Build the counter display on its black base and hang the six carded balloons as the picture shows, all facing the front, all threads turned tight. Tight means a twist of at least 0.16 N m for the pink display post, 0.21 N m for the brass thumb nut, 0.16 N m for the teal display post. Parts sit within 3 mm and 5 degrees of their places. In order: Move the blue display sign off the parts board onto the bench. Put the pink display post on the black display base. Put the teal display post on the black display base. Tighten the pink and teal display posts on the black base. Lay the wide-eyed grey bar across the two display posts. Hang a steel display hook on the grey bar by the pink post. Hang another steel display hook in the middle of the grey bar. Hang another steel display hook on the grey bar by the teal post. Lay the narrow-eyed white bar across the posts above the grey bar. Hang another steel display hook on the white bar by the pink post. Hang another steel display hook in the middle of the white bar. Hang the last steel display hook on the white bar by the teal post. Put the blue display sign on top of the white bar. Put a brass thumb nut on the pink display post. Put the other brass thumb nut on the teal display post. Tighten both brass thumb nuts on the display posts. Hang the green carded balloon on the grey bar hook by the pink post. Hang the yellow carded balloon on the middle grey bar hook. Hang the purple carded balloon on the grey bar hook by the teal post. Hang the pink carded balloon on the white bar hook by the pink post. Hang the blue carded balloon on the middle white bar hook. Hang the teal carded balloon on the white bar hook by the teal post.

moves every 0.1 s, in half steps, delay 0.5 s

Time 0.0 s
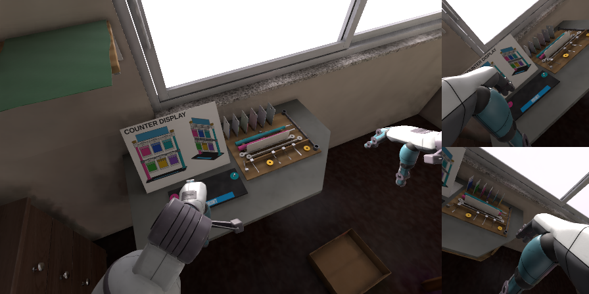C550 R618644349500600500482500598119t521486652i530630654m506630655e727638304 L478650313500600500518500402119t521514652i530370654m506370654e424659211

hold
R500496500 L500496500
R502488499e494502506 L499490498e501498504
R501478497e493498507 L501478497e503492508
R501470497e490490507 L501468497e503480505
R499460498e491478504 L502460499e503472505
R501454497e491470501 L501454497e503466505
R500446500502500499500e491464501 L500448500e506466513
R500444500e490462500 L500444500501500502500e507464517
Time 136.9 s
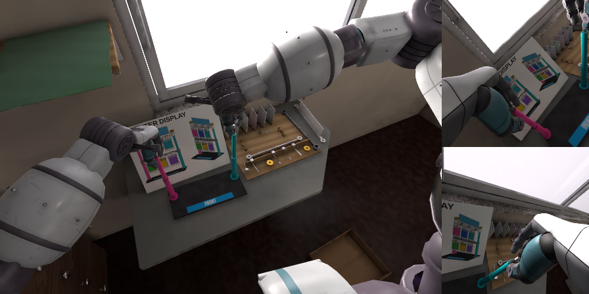C550 R502630383500600500529499596024t522536653i530580655m506580654e608556372 L438644360500600499509499400025t522465653i530420655m506420655e400599227

R561530533500462500500 L455454451507526500500
R558538536501462502500e605536502 L438466433512534499500e517488397
R559544537501460502500e606538496 L429472423512538499500
R560546542501460502500 L424474416513542498500
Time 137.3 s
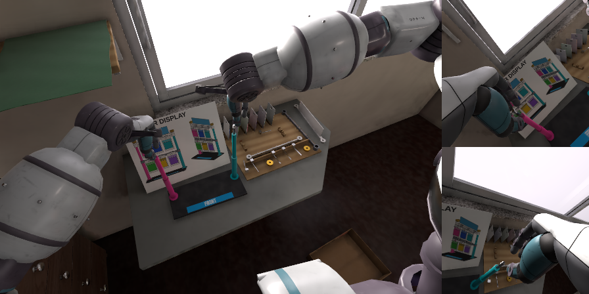C550 R511625385501600501510499599023t522537653i530579655m505580654e625554372 L438631360500600500511500401025t522465653i530420655m506420655e400599228

R559552545499462503500 L422478417512542497500
R559556547499462503500 L429480427511540495500
R560560549498462501500e590552483 L432480435508538494500
R558562550501460502500e585548479 L438480443508536494500
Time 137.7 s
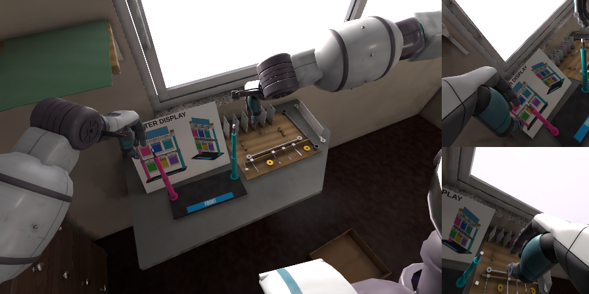C550 R521631391501600502486499599022t522537653i530579655m505580654e640560373 L430622352499600504496504400025t521465653i530420655m506420655e402596216

R557560548501460502500e576546477 L455482458507530496500
R558562550501462502500e568548479 L470486474505522497500
R558564550499462503500e560546479 L485492488501514497500
R558564550499462503500e553538479 L492496496
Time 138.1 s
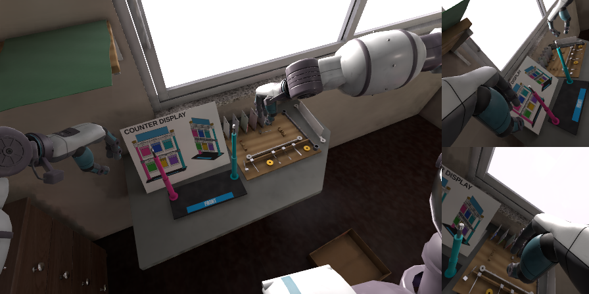C550 R535642401500600502455498589022t522537653i530579655m505580654e665572370 L414617334504599514464515408025t521465653i530420655m506420655e408596195

R557564548499462503500 L497500499
R554560548499462503500
R553562546498460501500
R553560546501460502500
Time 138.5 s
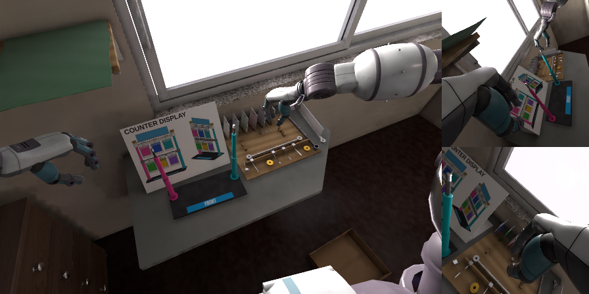C550 R546654411499600503432497573022t522537653i530579655m505580654e679581366 L406613326509598519448521417025t521465653i530420655m506420655e409597193

R554558544501460502500
R555558542501462502500
R551556540500460500500
R550556539500460500500
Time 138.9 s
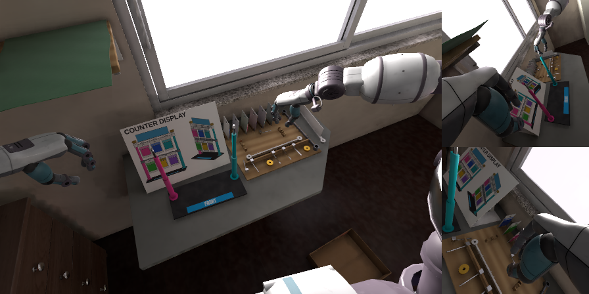C550 R558667420497600502415497552022t522537653i530579655m505580654e686589363 L405613326510598518447520418025t521465653i530420655m506420655e409597194

R549552537500460500500e485554506
R549550537500460500500e478548507
R548548535500460500500e470544513
R548550532500460500500e467542512
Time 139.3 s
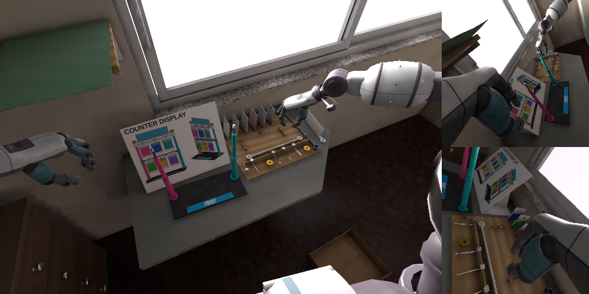C550 R568679429496600502404495527022t522537653i530579655m505580654e688602362 L405613326510598517447520418025t521465653i530420655m506420655e409597194

R547544531500462500500e461536517
R543536529500464500500e459528518
R535530523499470498500e461520517
R524522515501478497500e468512514
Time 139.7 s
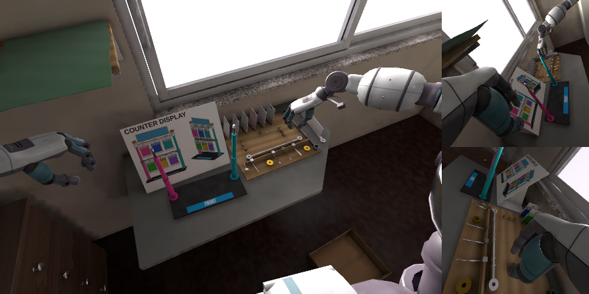C550 R578689437495600500400495498022t522537653i530579655m505580654e684613363 L405613326510598517447520418025t521465653i530420655m506420655e409597194

R513510508501488497500
R505504504501494497500
R501502502
hold
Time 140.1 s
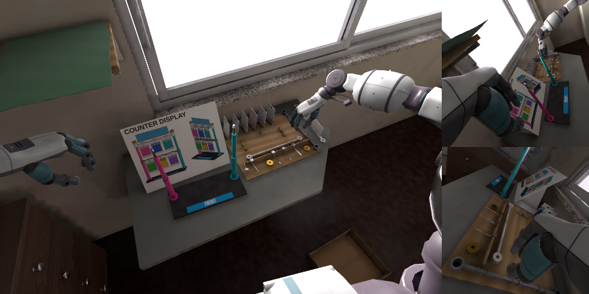C550 R588698443493600499404493472022t522537653i530579655m505580654e677620366 L405613326510598517447520418025t521465653i530420655m506420655e409597194

hold
hold
hold
hold
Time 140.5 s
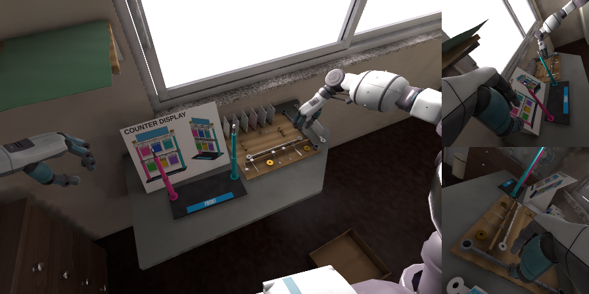C550 R590700445494600498407494464022t522537653i530579655m505580654e674621368 L405613326510598517447520418025t521465653i530420655m506420655e409597194

hold
R500498500
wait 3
R501514502501498502500
R502526506501494502500
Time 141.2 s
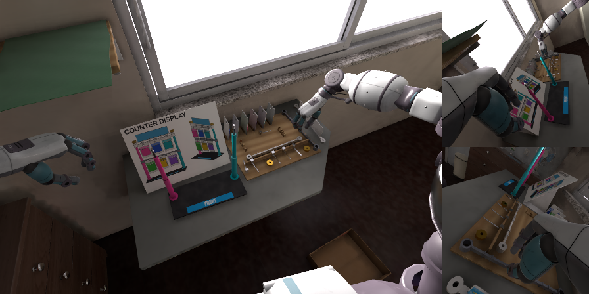C550 R590700445495600498407495464022t522537653i530579655m505580654e674621368 L405613326510598517447520418025t521465653i530420655m506420655e409597194

R503530505
R501524504
R500522500
R499520498
R499514498
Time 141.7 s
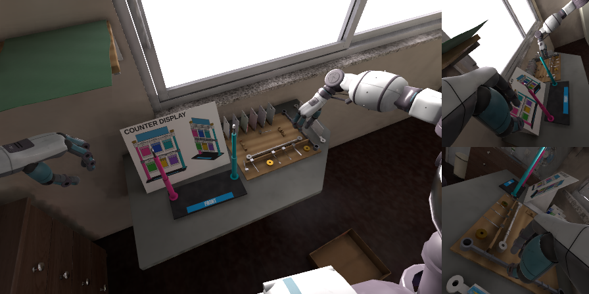C550 R591703445494600499407494463022t522537653i530579655m505580654e673622368 L405613326510598517447520418025t521465653i530420655m506420655e409597194

R500506500
hold
Rt499502500i500498500m500498500
Rt499505500i500494500m500495500
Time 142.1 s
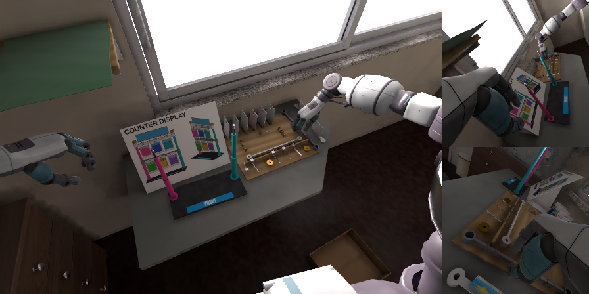C550 R591707446494600499408494462022t522537653i530579655m505580654e671625368 L405613326510598517447520418025t521465653i530420655m506420655e409597194

hold
Rt500505500i500494500m500495500
Rt500505500i500494500m500495500
Rt500505500i500494500m500495500
Rt500505500i500494500m500495500
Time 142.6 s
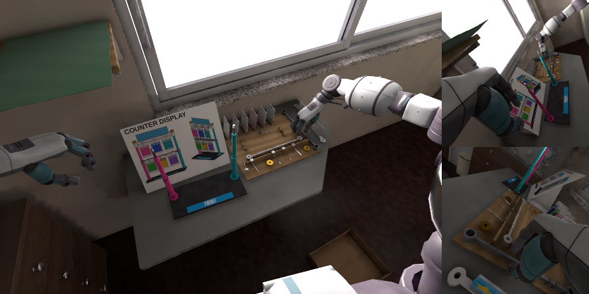C550 R591708446494600499408494462021t521538653i530578655m506579654e671625368 L405613326510598517447520418025t521465653i530420655m506420655e409597194

Rt500503500m500495500
Rt501505498i500496498m500498499
Rt502514495i500491496m501497498
Rt503523491i500486494m501495496
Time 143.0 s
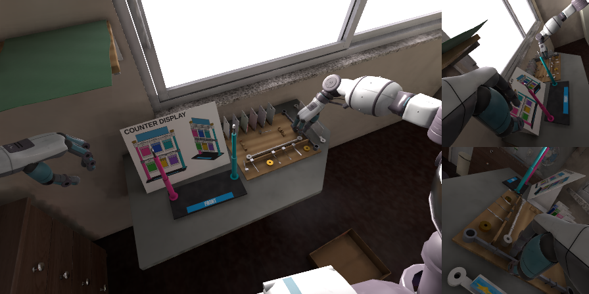C550 R591708446494600499408494462007t521544653i530570655m505572655e671625368 L405613326510598517447520418025t521465653i530420655m506420655e409597194

Rt502524491i499485494m501493497
R500498500i499484493m500492496
R500488500
R500476500e509482499
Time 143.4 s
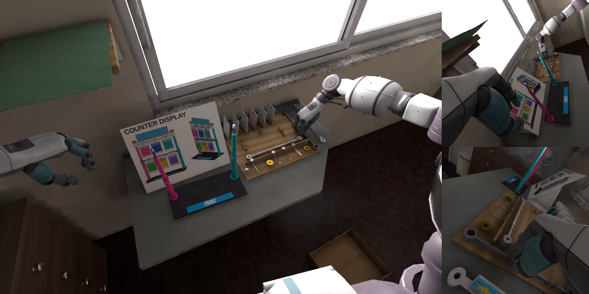C550 R591708446494600499408494462003t521545654i530567655m505569655e671625368 L405613326510598517447520418025t521465653i530420655m506420655e409597194

R500468500i499485494e508478502
R500470500
R500482500
R500494500
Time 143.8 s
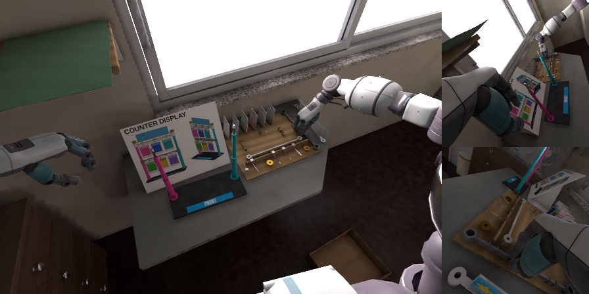C550 R591708446494600499408494462001t521547653i530567655m506570654e671625368 L405613326510598517447520418025t521465653i530420655m506420655e409597194

hold
hold
R487486487500508500500
R474468472500516500500
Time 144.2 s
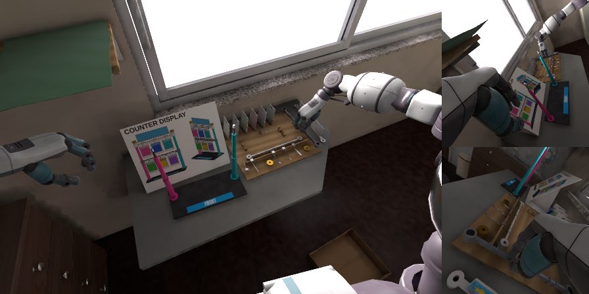C550 R591702446494600499408494462001t521547653i530567655m505569654e672622368 L405613326510598517447520418025t521465653i530420655m506420655e409597194

R458444456501524502500
R446430445501532502500e559452477
R439422438501534502500
R437420439500534500500
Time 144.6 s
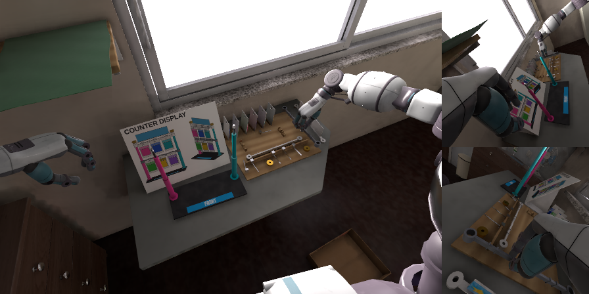C550 R591702446494600499408494462001t521547653i530567655m505569654e673621368 L405613326510598517447520418025t521465653i530420655m506420655e409597194

R438418440499532503500
R438418443499532503500e524440489
R438420443499530503500e514434493
R436418444499528503500e502430499
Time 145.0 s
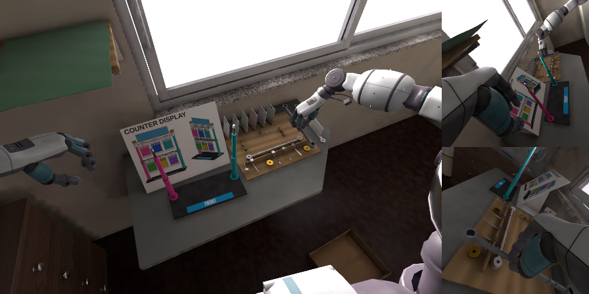C550 R581690436494600500402495480001t521547653i530567655m505569654e684613363 L405613326510598517447520418025t521465653i530420655m506420655e409597194

R435420443498528501500e497434499
R434420445500528500500e488434503 Le499506503
R433420447501528502500e482432505
R430426446498526501500e473434511
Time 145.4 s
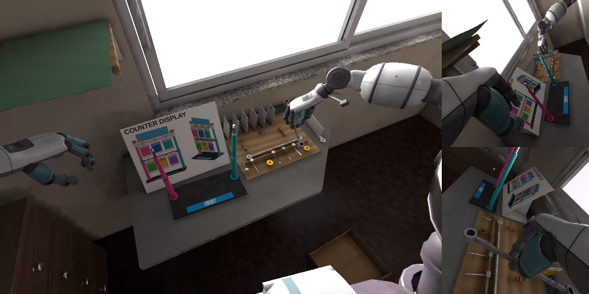C550 R569674424495600501400495503001t521547653i530567655m505569654e689600361 L405613326510598517447520418025t521465653i530420655m506420655e409597194

R425422447499526503500e463430510
R425428447498528501500
R422430449500528500500
R418430449500526500500
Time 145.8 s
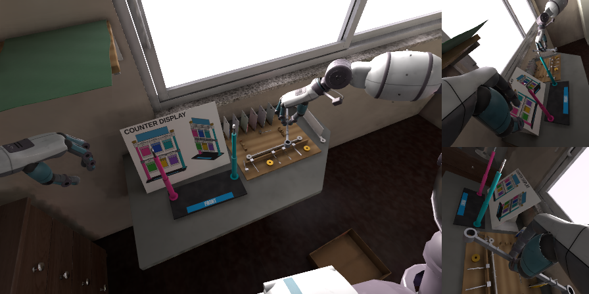C550 R556658413495600503403494523001t521547653i530567655m505569654e687587362 L405613326510598517447520418025t521465653i530420655m506420655e409598194

R415436449500526500500e423438518
R413440450500528500500e415436517
R410446452500528500500e404436514
R407452452500528500500e395442513
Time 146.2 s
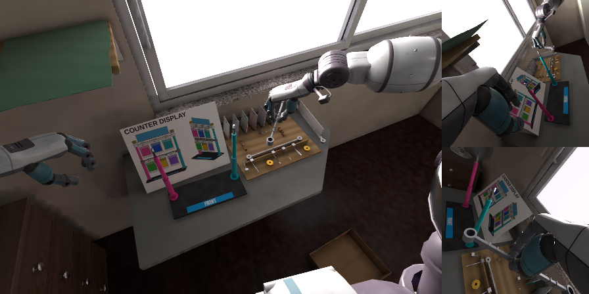C550 R541643401495600503409494542001t521547653i530567655m505569654e678573365 L405613326510598517447520418025t521465653i530420655m506420655e409598194

R401458453500530500500e384446511 L500500500
R398464453501530502500e375448505
R396474457501530502500e367454500
R393480459502530499500e361458495
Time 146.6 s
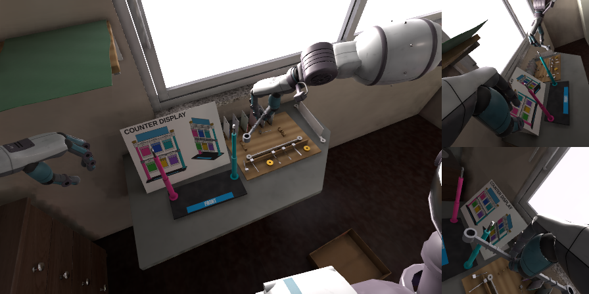C550 R524630391495600504419494558001t521547653i530567655m505569654e660560368 L405613326510598517447520418025t521465653i530420655m506420655e409598194

R391490460502530499500e355468489
R389498461500530500500e353478483
R390508466500530500500e353486476
R393514471502528499500e358496473
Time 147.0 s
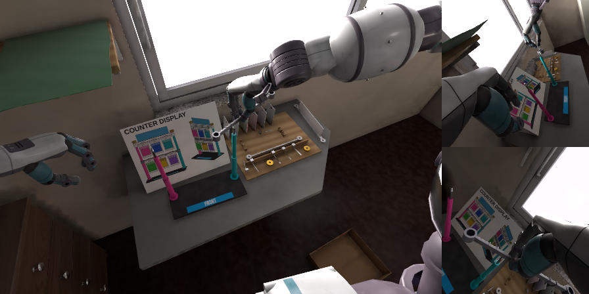C550 R503622382496600504433494574001t521547653i530567655m505569654e636550369 L405613326510598517447520418025t521465653i530420655m506420655e409598194

R413518474503522501500
R434512482503516501500e417524488
R464508490501510502500e452532501
R484506498500506500500e477528506
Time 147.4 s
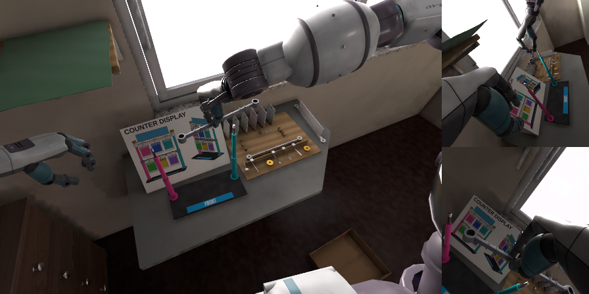C550 R481620374497600504451495587001t521547653i530567655m505569654e606545366 L405613326510598517447520418025t521465653i530420655m506420655e409597194

Re493514504
hold
hold
R499500498
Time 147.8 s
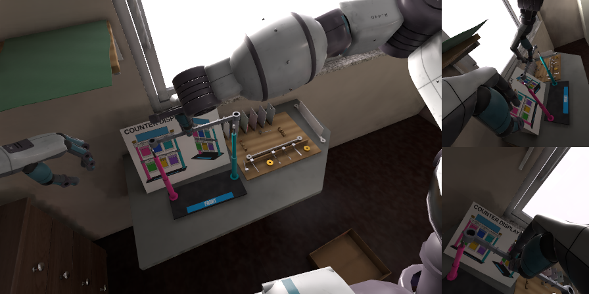C550 R464623369499600505464494593001t521547653i530567655m505569654e588549364 L405613326510598517447520418025t521465653i530420655m506420655e409598194

hold
hold
R503510501500502500500e500516507
R504522499e497532514
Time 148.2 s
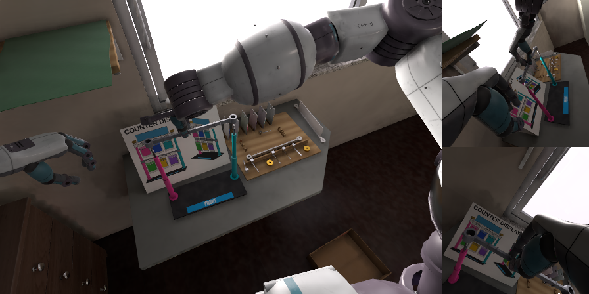C550 R464624369498600505466494594001t521547653i530567655m505569654e587551364 L405613326510598517447520418025t521465653i530420655m506420655e409598194

R503536501e497552521
R500542500e497564524
R500550500e495574525
R500546500502502499500e493574522
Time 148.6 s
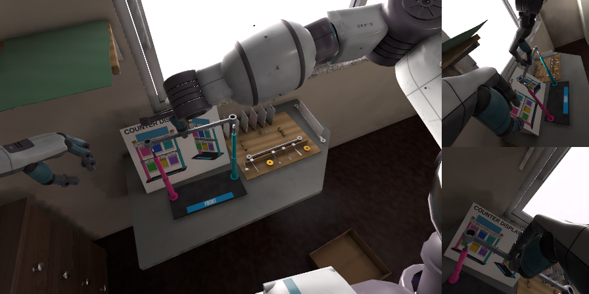C550 R463624369498600505466494594001t521547653i530567655m505569654e587552365 L405613326510598517447520418025t521465653i530420655m506420655e409598194

R500534500e500560517
R501522497e501544512
hold
hold
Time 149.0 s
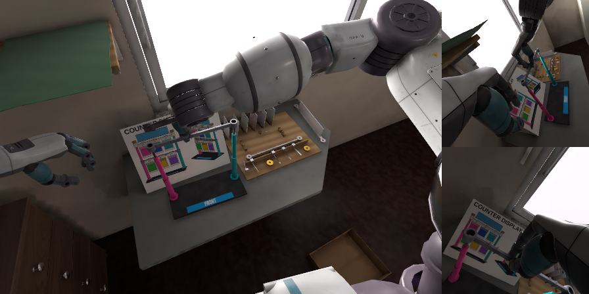C550 R464631369498600505466495594001t521547653i530567655m505569654e586564369 L405613326510598517447520418025t521465653i530420655m506420655e409598194

hold
R500504500e499512503
R501506502e500524507
R501508502e503534508
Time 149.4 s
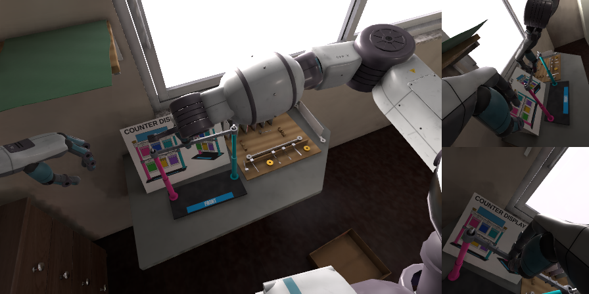C550 R464637369499600506467494594001t521547653i530567655m505569654e586573372 L405613326510598517447520418025t521465653i530420655m506420655e409598194

R501508502e502528506
R500504500500498500500e499516503
R501504502e501508502
R498504501
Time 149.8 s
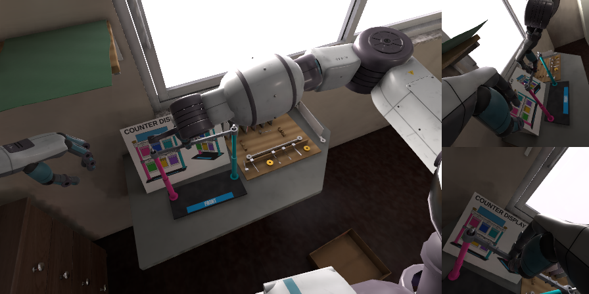C550 R464637368499600506467494594001t521547653i530567655m505569654e586576372 L405613326510598517447520418025t521465653i530420655m506420655e409598194

hold
R497504499
R499502498
R501502497
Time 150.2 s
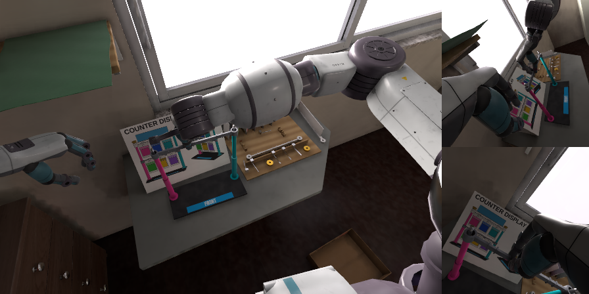C550 R464638369499600506467494594001t521547653i530567655m505569654e586579373 L405613326510598517447520418025t521465653i530420655m506420655e409597194

R502502496
hold
R503500501
R501502502
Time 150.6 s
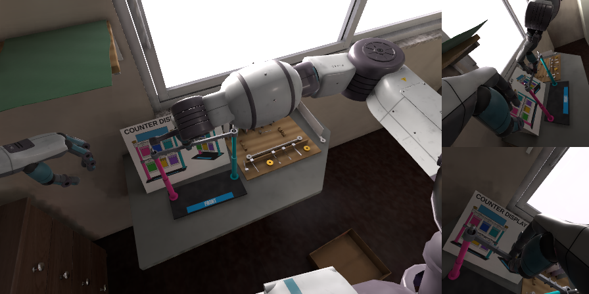C550 R464639369499600506467494594001t521547653i530567655m505569654e586580373 L405613326510598517447520418025t521465653i530420655m506420655e409597194

R499502503
R498502501
hold
hold
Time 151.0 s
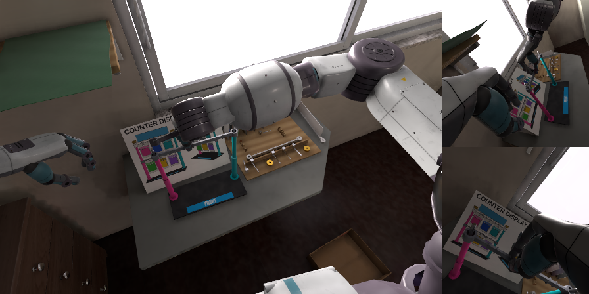C550 R464639368499600506466494594001t521547653i530567655m505569654e586580373 L405613326510598517447520418025t521465653i530420655m506420655e409597194

R500522500
R500544500
R500560500e494562506
R500560500t504523492e497572507
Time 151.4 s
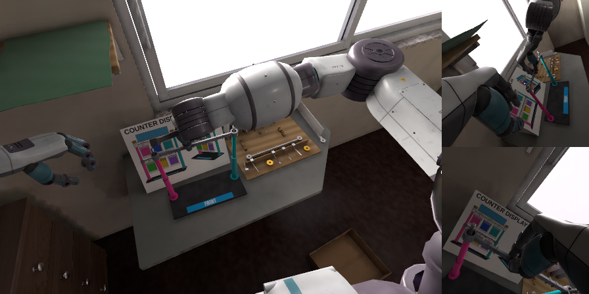C550 R464640369499600506466494594001t521547653i530567655m505569654e586580373 L405613326510598517447520418025t521465653i530420655m506420655e409597194

R500564500
R500562500e499562503
R502562499e501574502
R500564500e503570501
